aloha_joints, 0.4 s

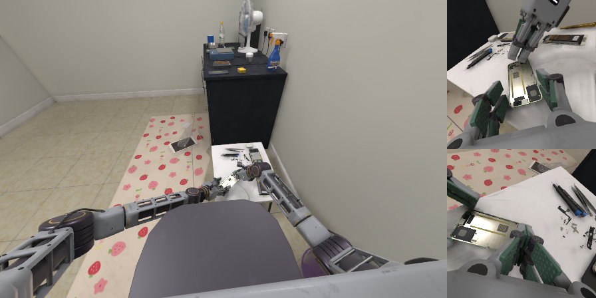R joints 14 17 -23 80 38 -52 152, 641 -149 33, 49 41 -77, 64 -77 0, 0. L joints 44 28 -91 80 159 9 78, 575 -56 33, 55 -67 -50, -77 -63 -1, 66. Torso joints 22. Camera 90 -24 794, 72 -6 -69, -10 -100 -2
[0.771, 0.496, -1.588, 1.390, 2.770, 0.166, 1.360, 0.59, 0.247, 0.303, -0.395, 1.397, 0.671, -0.904, 2.649, 0.00, 0.022]

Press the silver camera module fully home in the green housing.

[0.770, 0.496, -1.588, 1.391, 2.768, 0.167, 1.359, 0.54, 0.288, 0.370, -0.389, 1.423, 0.817, -1.007, 2.503, 0.00, 0.022]
